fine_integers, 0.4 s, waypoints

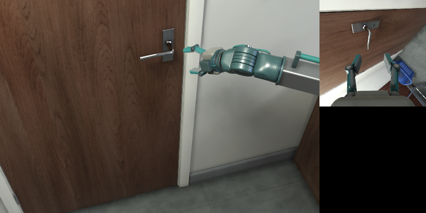R 811 -607 1093, 42 -73 -54, -18 51 -84, 60. Camera 1182 376 2077, -17 -63 -76, -96 26 0
81114,-60723,109273,-5332,24653,-13154,6049

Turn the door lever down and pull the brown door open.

86932,-70168,104551,-2716,24588,-13013,6050
